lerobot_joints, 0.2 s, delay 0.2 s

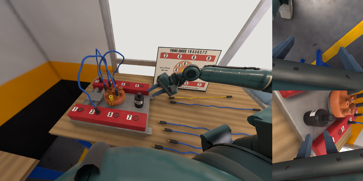R joints 99 84 -109 125 102 -39 70, 418 -236 965, 39 58 -72, 46 55 70, 30. L joints 4 45 -96 60 -2 -14 96, 54 376 425, -1 -2 -100, 1 100 -2, 110. Torso joints 385. Base. Head -20 43. Camera 107 -28 1318, 69 -25 -68, -34 -94 0
{"right_j1.pos": 99.3, "right_j2.pos": 84.3, "right_j3.pos": -109.2, "right_j4.pos": 125.0, "right_j5.pos": 101.7, "right_j6.pos": -39.3, "right_j7.pos": 70.3, "right_grip.pos": 27, "left_j1.pos": 3.9, "left_j2.pos": 45.3, "left_j3.pos": -96.5, "left_j4.pos": 60.1, "left_j5.pos": -1.7, "left_j6.pos": -13.8, "left_j7.pos": 95.6, "left_grip.pos": 100, "t1.pos": 384.8, "forward.pos": 0.0, "left.pos": 0.0, "turn_left.pos": 0.0, "pan.pos": -20.0, "tilt.pos": 43.0}

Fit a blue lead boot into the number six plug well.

{"right_j1.pos": 94.7, "right_j2.pos": 93.4, "right_j3.pos": -111.1, "right_j4.pos": 128.1, "right_j5.pos": 103.6, "right_j6.pos": -37.8, "right_j7.pos": 89.8, "right_grip.pos": 27, "left_j1.pos": 3.9, "left_j2.pos": 45.3, "left_j3.pos": -96.5, "left_j4.pos": 60.1, "left_j5.pos": -1.7, "left_j6.pos": -13.8, "left_j7.pos": 95.6, "left_grip.pos": 100, "t1.pos": 384.8, "forward.pos": -0.2, "left.pos": 0.0, "turn_left.pos": 0.0, "pan.pos": -20.0, "tilt.pos": 43.0}
